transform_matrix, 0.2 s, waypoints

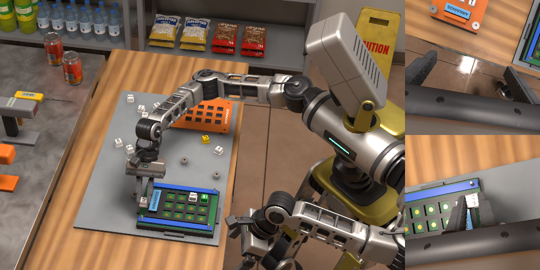R 559 -311 95, 37 37 -85, 71 -70 0, 19. L 540 64 234, 33 -27 -90, -64 -77 0, 110. Base. Camera 1146 654 1472, -45 -55 -70, -79 61 3
right matrix: 0.603 0.709 0.365 0.559 0.604 -0.705 0.372 -0.311 0.521 -0.004 -0.854 0.095; gripper: 0.019
left matrix: 0.696 -0.636 0.332 0.540 -0.574 -0.771 -0.275 0.064 0.431 0.001 -0.902 0.234; gripper: 0.110
base: 0.000 0.000 0.000

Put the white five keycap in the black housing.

right matrix: 0.293 0.940 0.176 0.535 0.801 -0.342 0.491 -0.295 0.521 -0.003 -0.853 0.095; gripper: 0.000
left matrix: 0.696 -0.636 0.332 0.540 -0.574 -0.771 -0.274 0.064 0.431 0.000 -0.902 0.234
